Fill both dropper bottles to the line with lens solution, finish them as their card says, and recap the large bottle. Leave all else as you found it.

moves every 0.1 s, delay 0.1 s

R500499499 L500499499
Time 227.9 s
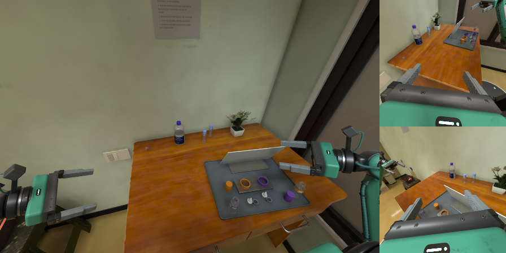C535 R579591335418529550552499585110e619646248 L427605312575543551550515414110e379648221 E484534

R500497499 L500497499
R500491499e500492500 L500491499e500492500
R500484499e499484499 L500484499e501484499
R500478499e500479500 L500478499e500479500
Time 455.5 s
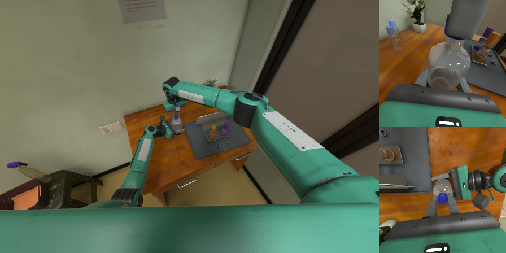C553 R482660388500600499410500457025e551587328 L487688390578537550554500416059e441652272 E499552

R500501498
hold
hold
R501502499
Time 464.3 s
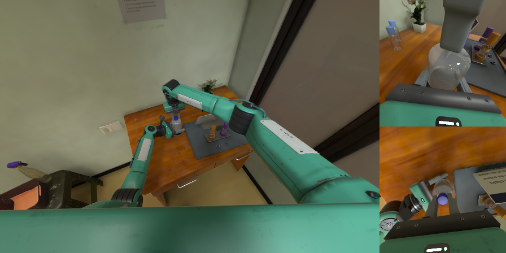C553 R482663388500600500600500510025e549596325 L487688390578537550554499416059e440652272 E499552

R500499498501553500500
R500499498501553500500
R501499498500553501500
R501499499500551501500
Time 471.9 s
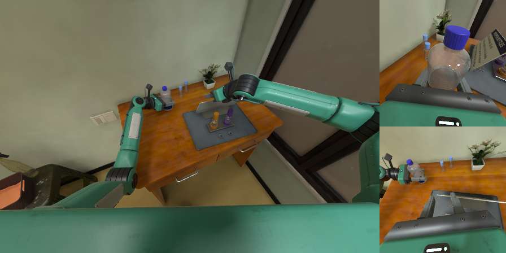C553 R528614384457564564583501555041e631578302 L471650416570537561565499424059e434641291 E499552

R500499499 L470496544500492501500
L470496544500492501500
L472499541500492500500
L482505526500495500500
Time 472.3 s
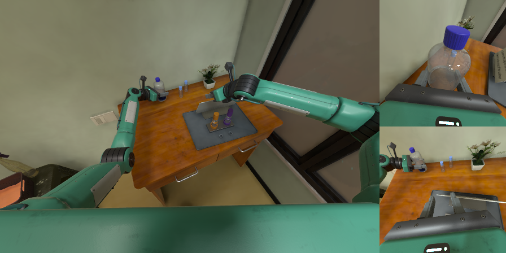C553 R528614384457564564584501555041e631578302 L456650439561537570575500434059e431622310 E499552

L492511510
L497509501
L499502499500499500500
hold
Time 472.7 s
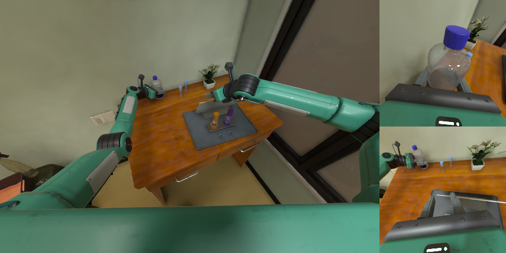C553 R528614384457564564583501555041e631578302 L452654444559537572577500436059e431618313 E499552

hold
hold
hold
hold
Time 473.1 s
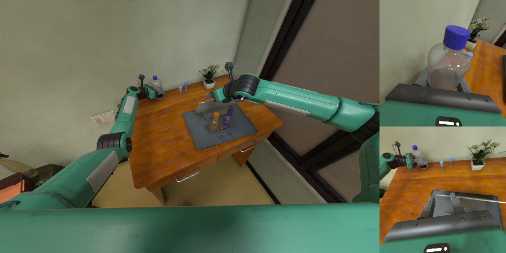C553 R528614384457564564583501555041e631578302 L453654444559537572578500437059e431618313 E499552

L499497497
hold
hold
hold
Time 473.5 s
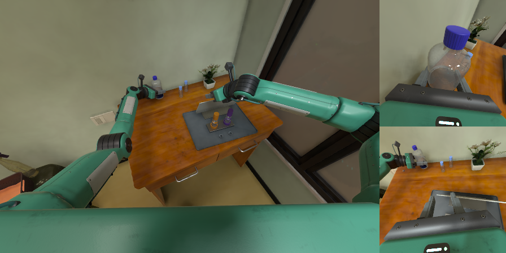C553 R528614384457564564583501555041e631578302 L452653444559537572577500437059e431618313 E499552

L500504498
L500510498
L501513498
L500512499
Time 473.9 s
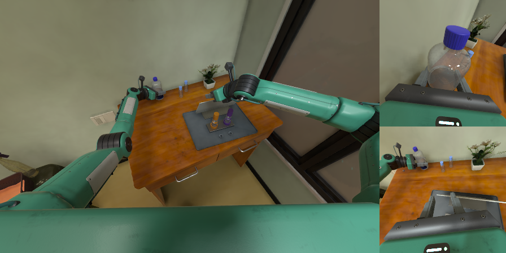C553 R528614384457564564583501555041e631578302 L452656444559537572577500437059e431618314 E499552

L500508498
L500503497
L500500497
hold
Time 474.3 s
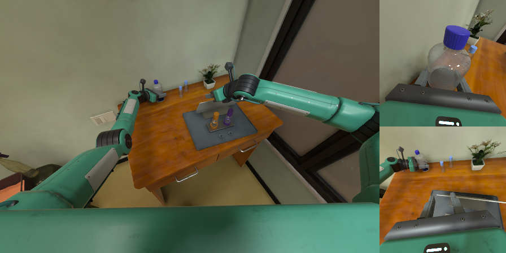C553 R528614384457564564583501555041e631578302 L453661444559538572578500437059e431615315 E499552

hold
L500500498
L500501498
hold
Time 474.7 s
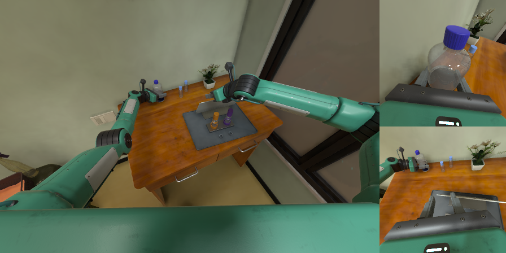C553 R528614384457564564583501555041e631578302 L453661445559538572578500437059e431615316 E499552

hold
L499502497501500500522
hold
L500500497
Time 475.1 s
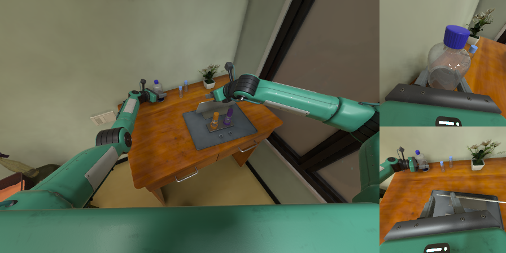C553 R528614384457564564583501555041e631578302 L452662444558538572578501437080e431614316 E499552

hold
L499497496
L496496494
L492494490
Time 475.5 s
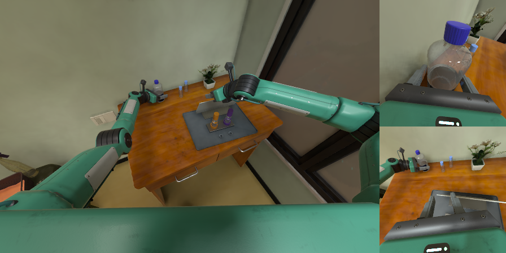C553 R528614384457564564583501555041e631578302 L452661444558537572578500437081e431616315 E499552

L486491483
L481488477
L479487473
L480485473
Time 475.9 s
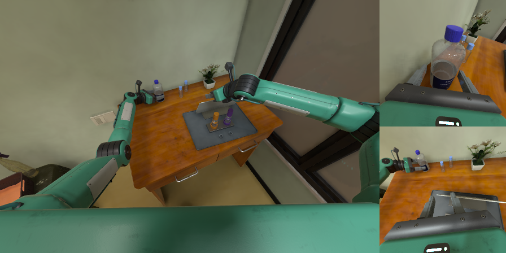C553 R528614384457564564583501555041e631578302 L447658438558537572578501437081e428626307 E499552

L481480476e485516481
L484474480499500500500e485510486
L487469484e488505491
L490468487
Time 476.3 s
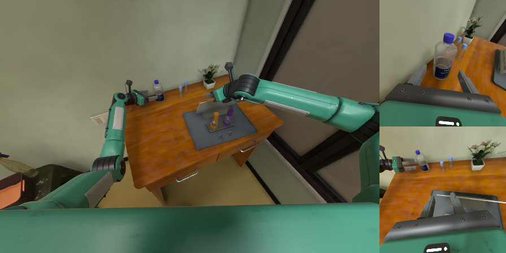C553 R528614384457564564583501555041e631578302 L438648427558538572578500437081e421636296 E499552

L492474491
L495484494
L498492496
hold
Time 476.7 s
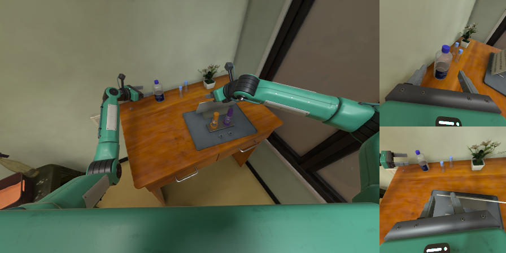C553 R528614384457564564583501555041e631578302 L436639424558538572577500437081e419636295 E499552

hold
hold
hold
L500499500
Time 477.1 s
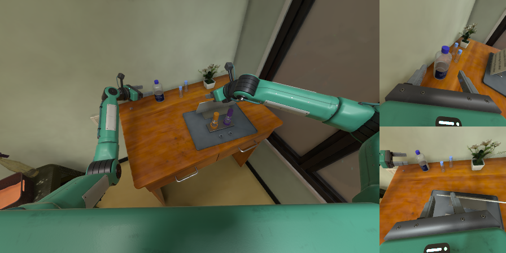C553 R528614384457564564583501555041e631578302 L436638423559538572577500437081e419636295 E499552

hold
hold
hold
L500499499
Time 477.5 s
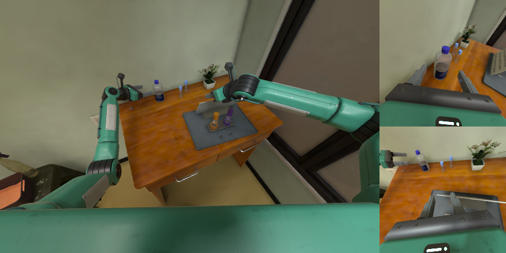C553 R528614384457564564583501555041e631578302 L436638424559538572577500437081e419636295 E499552

hold
hold
hold
hold
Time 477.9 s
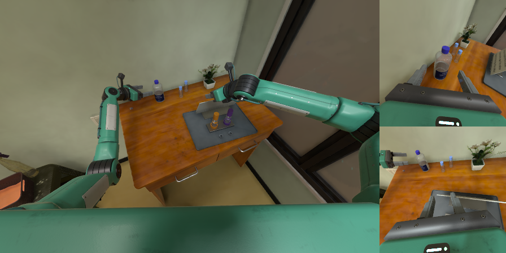C553 R528614384457564564583501555041e631578302 L436639424559538572577500437081e419636295 E499552

hold
hold
hold
hold
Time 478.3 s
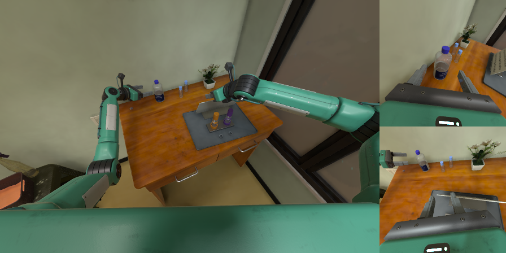C553 R528614384457564564583501555041e631578302 L436639424559538572577500437081e419636295 E499552

hold
hold
hold
hold
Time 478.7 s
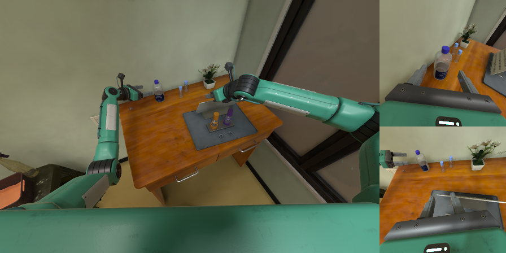C553 R528614384457564564583501555041e631578302 L436639424559538572577500437081e419636295 E499552

done
